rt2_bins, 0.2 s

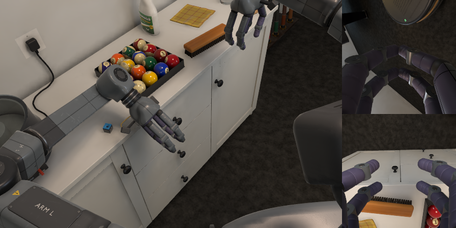R 793 -58 373, 0 0 -100, -71 71 0, 64, tips 22 -42 176, 22 41 176, -22 41 176, -22 -41 176. L 494 208 219, -43 -60 -67, 61 35 -71, 0, tips 22 6 176, 22 -8 176, -22 -7 176, -22 7 176. Camera -29 173 952, 66 4 -75, -5 -99 -10

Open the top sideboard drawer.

0 128 128 128 128 128 128 147 128 128 128 128 128 128 128 128 128 128 128 128 134 127 119 119 139 167 255 128 129 127 128 128 128 128 128 128 128 128 128
